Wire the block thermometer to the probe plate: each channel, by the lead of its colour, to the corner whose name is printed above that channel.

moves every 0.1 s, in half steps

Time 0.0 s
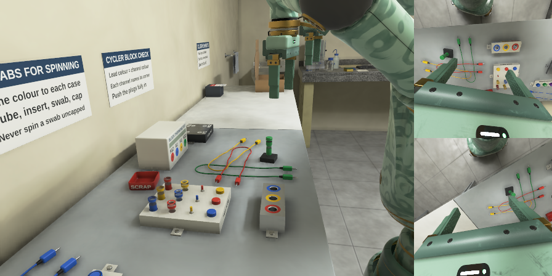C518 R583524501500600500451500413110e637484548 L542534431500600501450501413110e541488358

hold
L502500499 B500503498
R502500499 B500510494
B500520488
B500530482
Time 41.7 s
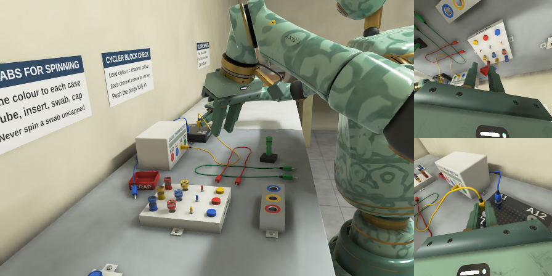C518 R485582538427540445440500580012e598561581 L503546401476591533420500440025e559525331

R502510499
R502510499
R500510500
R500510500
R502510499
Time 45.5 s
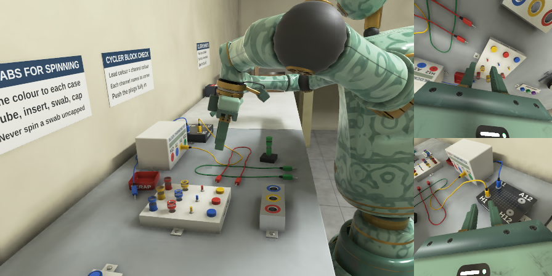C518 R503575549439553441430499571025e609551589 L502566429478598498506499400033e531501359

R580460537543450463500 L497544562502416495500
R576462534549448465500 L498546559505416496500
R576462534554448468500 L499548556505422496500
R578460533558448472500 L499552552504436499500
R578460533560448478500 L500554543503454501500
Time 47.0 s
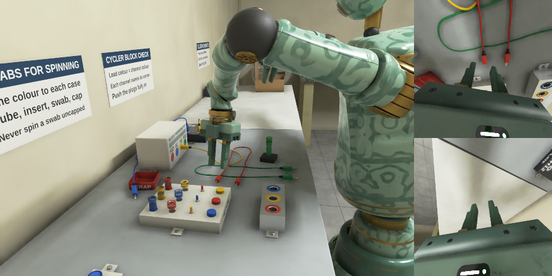C518 R561548575483592536409499458025e630514594 L502588449489599487578500437033e518500392

R523490510
R510494504
hold
hold
hold
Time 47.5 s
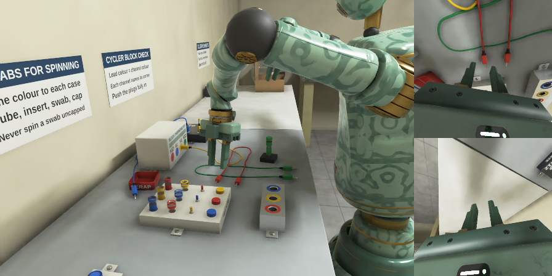C518 R564546576483592536410500457025e633515594 L501588449489599487578500437033e518500392

L504514499
L506530498
L503538497
L501534497
L502528499
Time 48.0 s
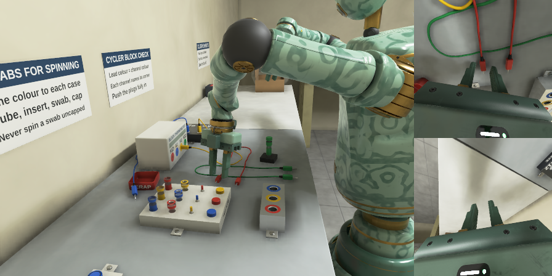C518 R564546576483592536410500457025e633515594 L502596448490599486578500437033e516504393

L502518499
L502510499
L500506500
hold
hold
L502498499500500500467
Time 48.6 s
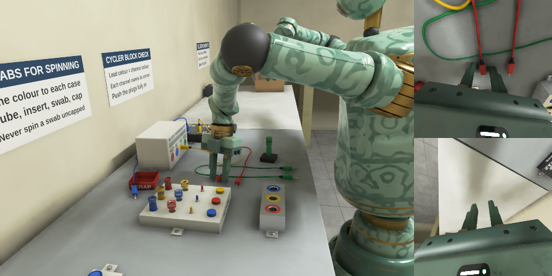C518 R564546576483592536410500457025e633515594 L502598448490599487578500437033e516506394

hold
hold
hold
hold
hold
hold
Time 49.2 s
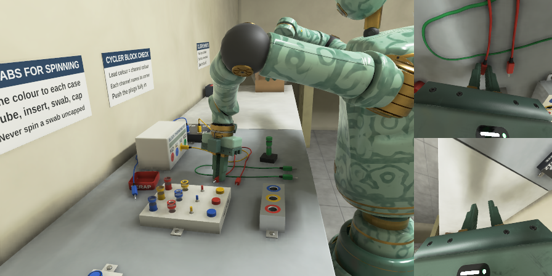C518 R564546576483592536410500457025e633515594 L502598448490599486578500437012e516506394

L500488500
L499472503500502500500
L494446511500510500500
L486432525500522500500
L474442543500544500500
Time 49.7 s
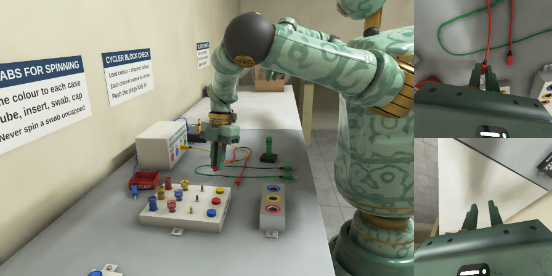C518 R564546576483592536410500457025e633515594 L501589451488599488573500431012e517501393

L465466557500566500500
L460486561500578500500
L458498562498580501500
R502498499 L459506558500576500500
L457512554501574502500
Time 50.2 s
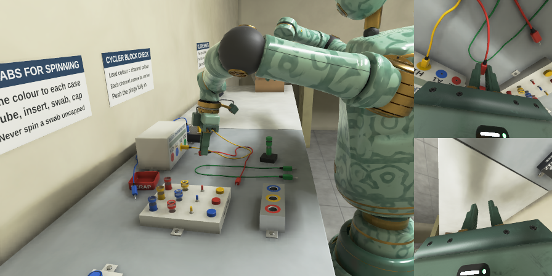C518 R564546576483592536410500457025e633515594 L490584467483599497515499401012e515508400

L453518545501562502500
L452524537501546502500
L460524525501528502500
L469522515501512502500
L481512506
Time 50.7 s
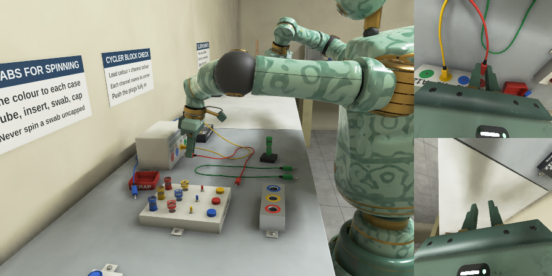C518 R564546576483592536410500457025e633515594 L480589475483598503478499402012e513519406

L492506501
hold
L500500500
hold
hold
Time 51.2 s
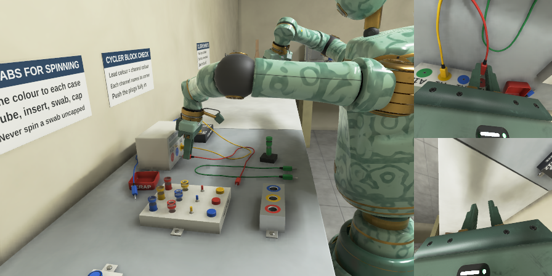C518 R564546576483592536410500457025e633515594 L478591476482598504478500402012e513520407

hold
L493500494499502498500
L483500490500502496500
L480500493
L482498499
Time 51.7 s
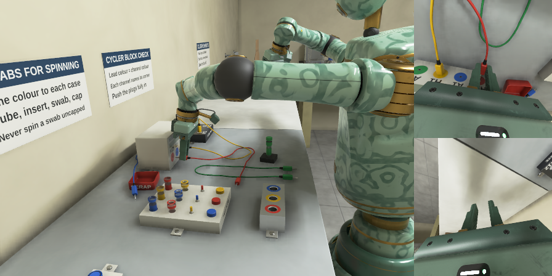C518 R564546576483592536410500457025e633515594 L475591475484599504477500403012e512521407

L486498503
L491498504
L492500501
L490500502
L490498502
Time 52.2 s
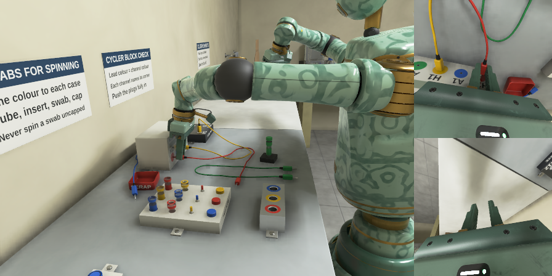C518 R564546576483592536410500457025e633515594 L472591475484599504477500403012e512522409

L490500502
hold
L496500500
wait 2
L492500501499500503500
L484500502
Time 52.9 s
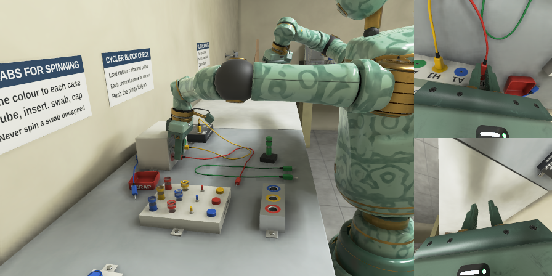C518 R564546576483592536410500457025e633515594 L471591476484599504477500403012e513523410

L478500505
L474500504501500504500
L475500503
L475500503
hold
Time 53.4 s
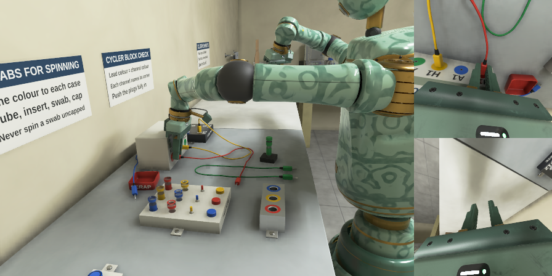C518 R565546576482591536410500457025e633515594 L469591476485599503477500403012e513524413

hold
L486500502
L493500499
L499500498501498504500
L504500499
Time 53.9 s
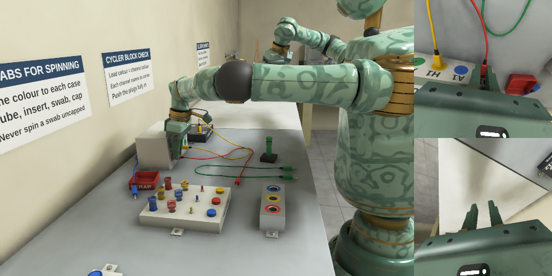C518 R564546576483592536410500457025e633515594 L469591476484599504477500403012e512523411

L504500499500500500500
hold
hold
R497502486 L504500499499500498513
R492506471500504500500
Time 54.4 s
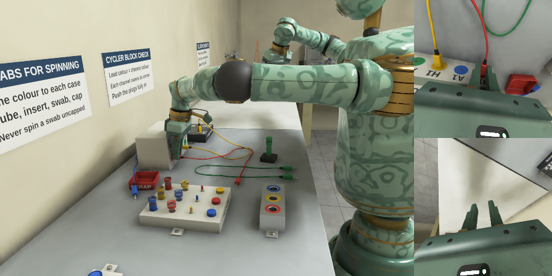C518 R564547575483592536410500457025e632515594 L469591476484599504477500403014e512523411

R481512443500512500500
R471518417500522500500 L502496499
R463522403500536500500 L506488498
R463524398500552500500e365458460 L512474493
R467522403498564501500e370460445 L528450478501500502500
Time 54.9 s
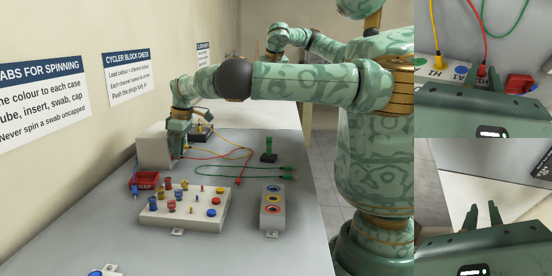C518 R557551557491591539403500477025e606506588 L471589476484599503477500403025e513521409

R469520411498572501500e383474439 L542430459
R471518417498578501500e398494444 L548422433501500504500
R472518421498580501500e408512444 L548430410502500506500
R473518422497582503500e423516449 L544436394504500509500
R473520422497582503500 L543444388502500510500
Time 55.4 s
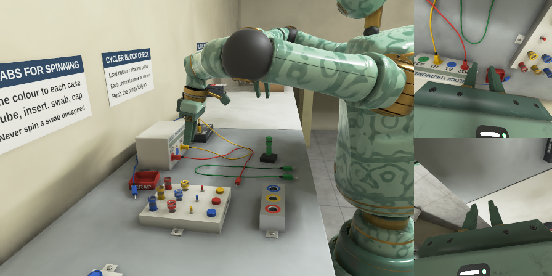C518 R548557532520592534414500551025e580505573 L482570456478597506477500403025e517508384

R473518422499584503500e442536459 L542448386503500512500
R471518423499584503500e448546461 L540452385503500512500
R470520421499584503500e453556465 L538452381503498512500
R473520422499582503500e463566472 L539452383501498513500
R473520422499584503500 L538454386500500511500
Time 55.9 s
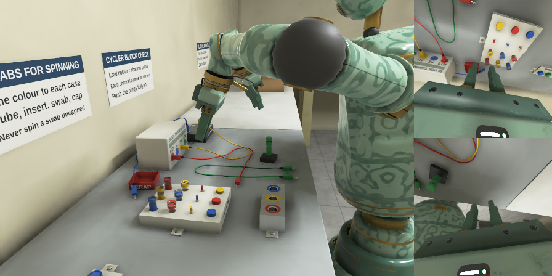C518 R541562511537592510474500596025e566518562 L492557426466594508478500403025e534508352

R473518422500584504500 L536456391502500510500
R472520421500584504500 L531460401501500508500
R472520421500584504500 L528466415
R470520421501586502500 L520476438498500501500
R471520423501586502500 L513484458
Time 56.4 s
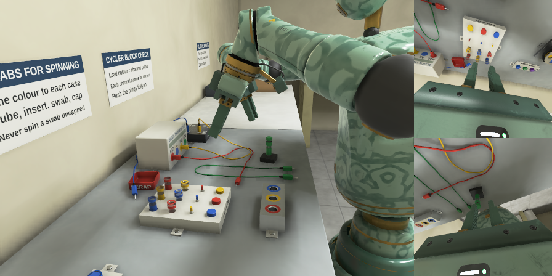C518 R534567492533593485542500591025e560537553 L499548403460591510477500403025e553519334

R472520425501582504500 L507490475
R475518426501578504500e493552462 L504494488
R475518426501578504500e495540461
R475518426501578502500e494534457
R472518421501576502500e490522454 L502500499
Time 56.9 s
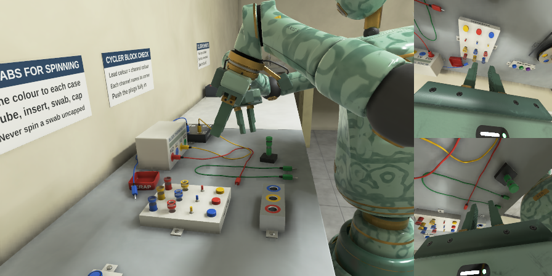C518 R527572470512594467595500532025e558551542 L501546399460591509477500403025e555521333

R470522415501574502500e487508451
R466524410501566502500e483494442
R467528408501556502500e483486436
R467538414501540502500e486492434
R473544429501526502500e491500441
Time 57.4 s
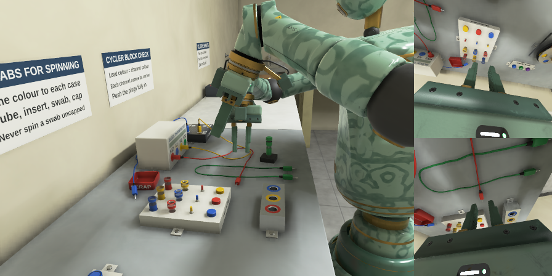C518 R518580446493594467598499478025e554550526 L501546399460591509477500403025e555521333

R484544455501514502500e498506464
R492538480499506503500e503508486
R498526494
R500514500
hold
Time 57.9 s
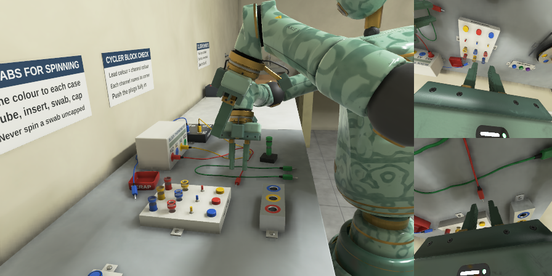C518 R516588439491594467596500471025e554552521 L501546399460591509477500403025e555521333

R501500502
hold
hold
hold
R501512504
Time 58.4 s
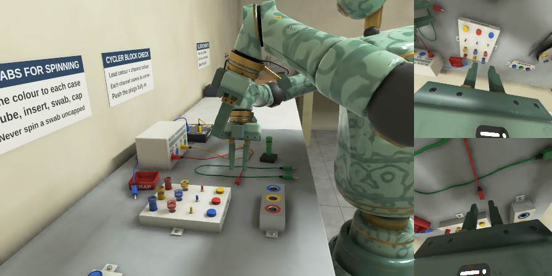C518 R516589440490594467596500472025e554552521 L501546399460591509477500403025e555521333

R503526507
R502532506
R501532502
R500526500
R502518499
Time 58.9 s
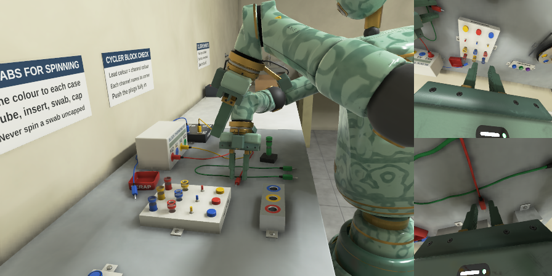C518 R516596440490594467596500472025e556556522 L501546399460591509477500403025e555521333

R503510501
R503506501
hold
hold
R500498500500498500475
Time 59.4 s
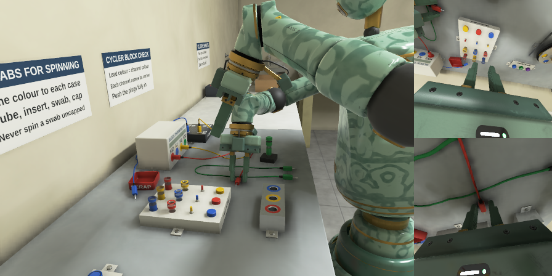C518 R516598441490594467596500472025e556557522 L501546399460591509477500403025e555521333

hold
hold
hold
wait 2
R501486502
R499468507
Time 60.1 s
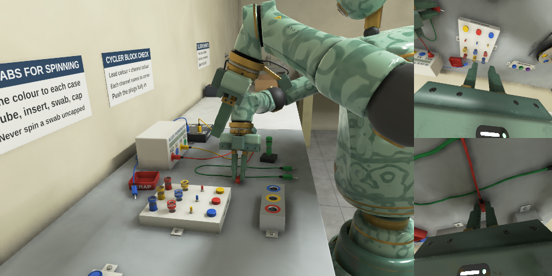C518 R516596441491594467596500472012e556557522 L501546399460591509477500403025e555521333

R496436517500498500500
R495408530500494500500
R498396553500482500500
R501400573502468499500
R504416589504454499500
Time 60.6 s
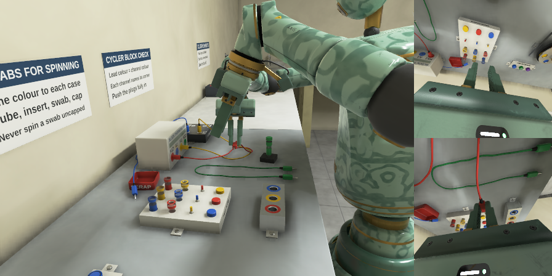C518 R515575452494594466599501485012e553543531 L501546399460591509477500403025e555521333

R507434598507446497500
R509448602513438499500
R510458604516432502500
R511466603521430504500
R512472605525432509500
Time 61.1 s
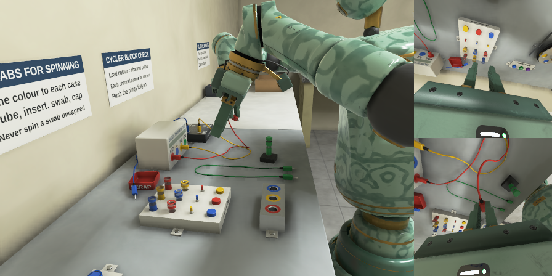C518 R517560481509598482589501546012e556524546 L501546399460591509477500403025e555521333

R511478603526432516500
R511482603527432519500e534450551
R508486605528434526500
R504488602525436531500
R499490600523438536500
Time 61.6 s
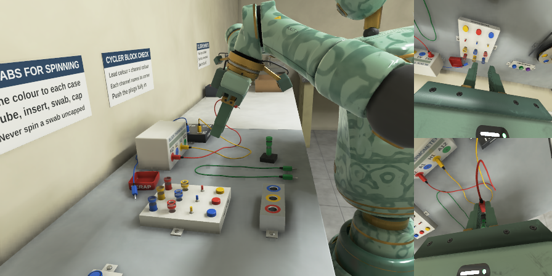C518 R519557508488599505546501589012e567511561 L501546399460591509477500403025e555521333

R496494597519438542500
R490498593513440544500
R487504590511442548500
R481508585505444550500
R474512580499446552500
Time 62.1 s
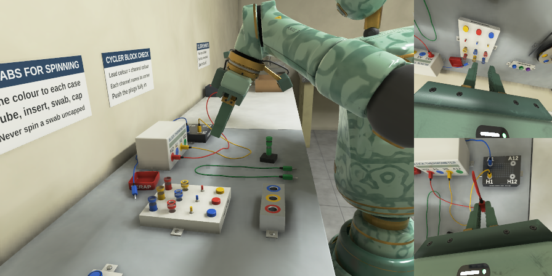C518 R514557532446584496493501600012e591518585 L501546399460591509477500403025e555521333

R465518573493446552500
R462522565489448552500
R457526558485456547500
R454526553482464540500
R454526547483472533500
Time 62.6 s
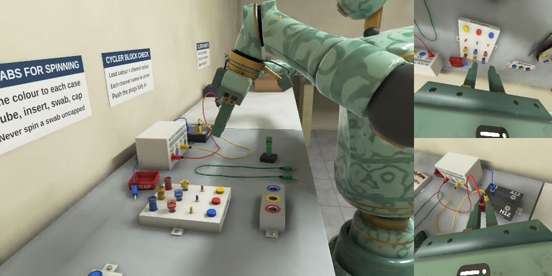C518 R503564548425553460453500588012e613535593 L501546399460591509477500403025e555521333

R457524543487478527500
R462526539489484522500
R461530537490486517500
R460536535490488513500
R464542534494490511500
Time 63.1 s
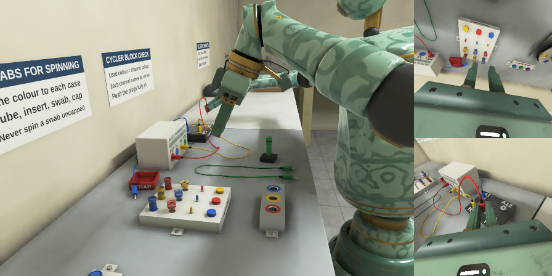C518 R494571557425537446442501581012e608548590 L501546399460591509477500403025e555521333

R476542525
R486538514499498503500
R495522504
R500510500
hold
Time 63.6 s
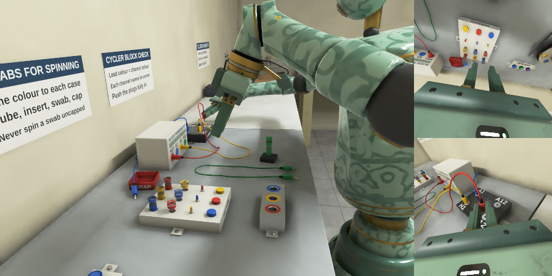C518 R490579561425534443440501580012e604554587 L501546399460591509477500403025e555521333

hold
R500500500
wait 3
R502506495499500503500
R501512493
R502516495
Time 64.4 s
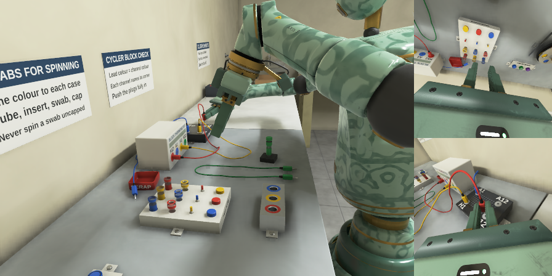C518 R490581560425533443440500580012e604555586 L501546399460591509477500403025e555521333

R502512499
R502510499
R500510500
R500510500
R500508500
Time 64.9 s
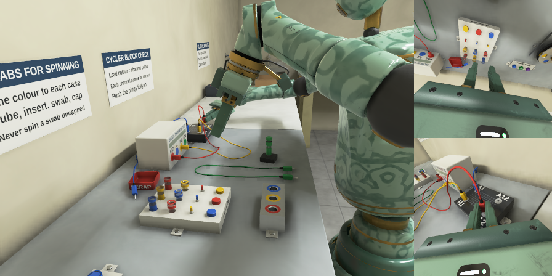C518 R490584560425533443440500580012e604557585 L501546399460591509477500403025e555521333

R500510500
R500510500
hold
hold
hold
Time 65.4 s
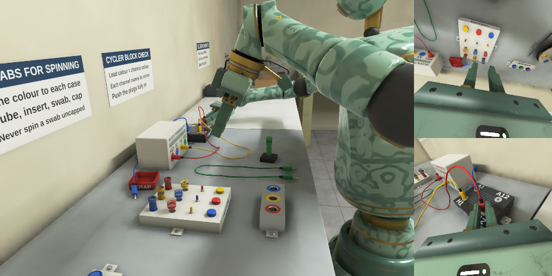C518 R490585560425532443440500580012e603558585 L501546399460591509477500403025e555521333

R499512498
R499518498
R499522498501500497500
R499526498
R499526498
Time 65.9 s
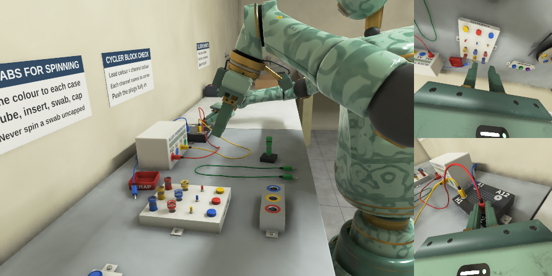C518 R490587560424532443440500580012e603559584 L501546399460591509477500403025e555521333

R499522498
R499522498
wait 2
R499514498
R499508498503498497500
R499502498
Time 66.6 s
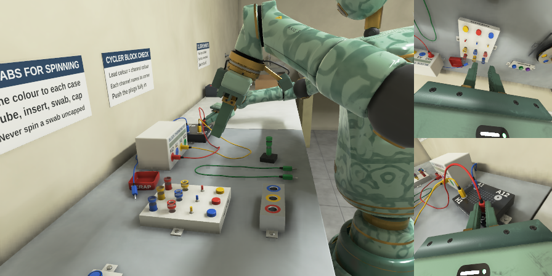C518 R490587560425532443440500580012e603559584 L501546399460591509477500403025e555521333

R499498498502500499500
R499496498
hold
hold
R499496498500500500513
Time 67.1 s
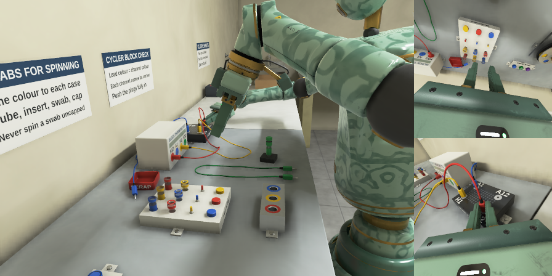C518 R490587560425533443440500580012e603559585 L501546399460591509477500403025e555521333

hold
hold
hold
R506496504
R512486508
R524464516
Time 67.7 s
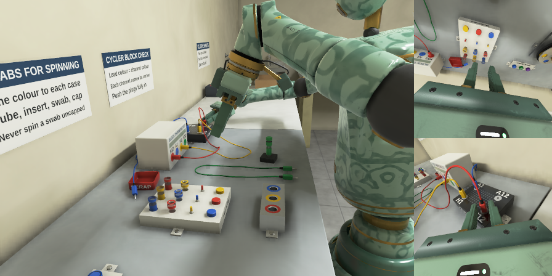C518 R491585561425533443440500580025e604558585 L501546399460591509477500403025e555521333

R536434526
R544414519504504494500
R544408497508508488500
R542426470512510482500
R540458449513510480500
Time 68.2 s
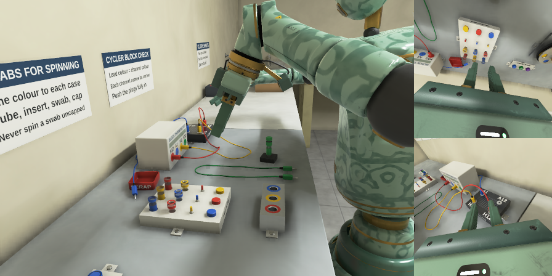C518 R501566562425542449444500583025e615543593 L501546399460591509477500403025e555521333

R540484434513512478500
R541496430515514472500
R540500423516516465500
R542504416518522460500e452458493
R544506411521524455500
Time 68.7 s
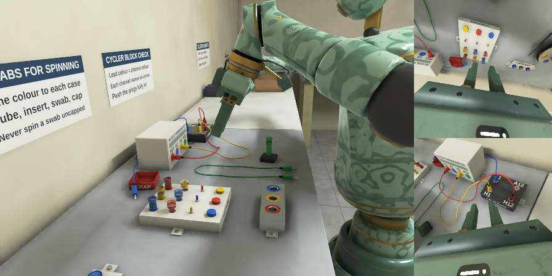C518 R512564542434568467456501590025e613532594 L501546399460591509477500403025e555521333

R545506409519526451500
R547508408518526449500
R548508405516526448500
R549508403513526447500
R551510402511526446500
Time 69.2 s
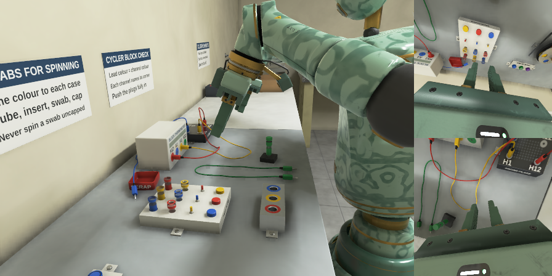C518 R525566517467594493479500598025e585519581 L501546399460591509477500403025e555521333

R553510401508526445500
R552510399505526444500
R552510399503526443500
R552510399499526444500
R552512399495524446500
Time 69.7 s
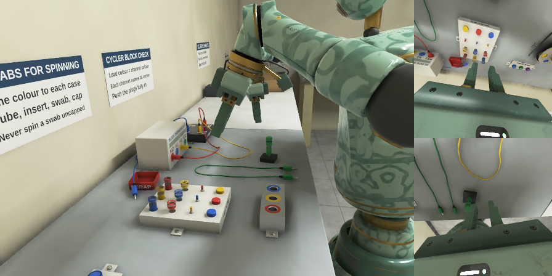C518 R538569493513599500501500600025e562517556 L501546399460591509477500403025e555521333

R551514397494524447500
R552522395492522454500
R553532397493520462500
R548544410492514471500
R536556429493510483500
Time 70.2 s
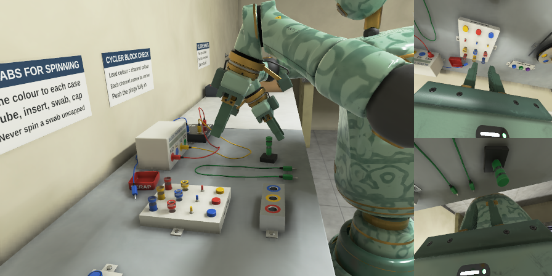C518 R553576464554583489521499598025e553533537 L501546399460591509477500403025e555521333

R524560454496506491500
R511552480
R502536495
R500518500
hold
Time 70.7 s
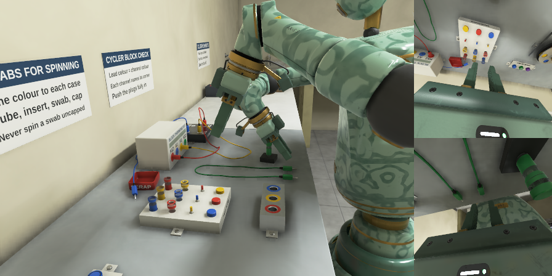C518 R556587458557581486524500597025e553542533 L501546399460591509477500403025e555521333

hold
R501500502
hold
hold
hold
R501514504
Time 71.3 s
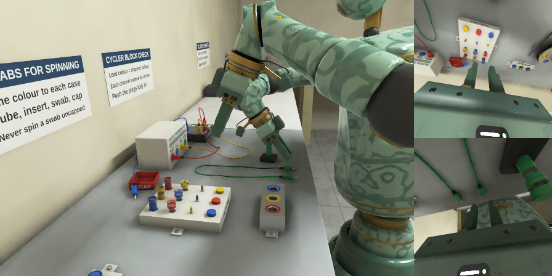C518 R556588458557581486524500597025e553542533 L501546399460591509477500403025e555521333

R500528506499500498500
R500534504
R501534502
R502528499
R502518499
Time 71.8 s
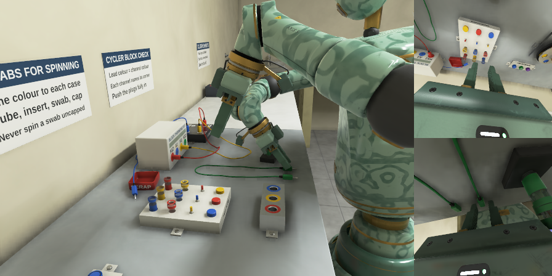C518 R556596459558580486524500597025e554547533 L501546399460591509477500403025e555521333

R502510499
R500506500
hold
hold
R501498502500500500475
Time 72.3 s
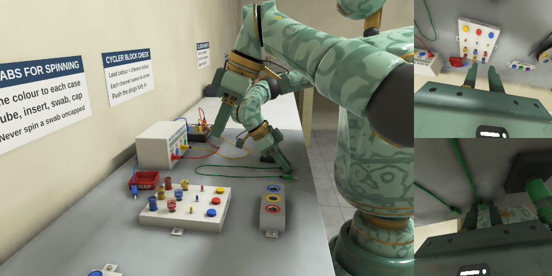C518 R556598459558580486524500597025e554547533 L501546399460591509477500403025e555521333

hold
hold
R502500499
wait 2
R497488499
R493470499
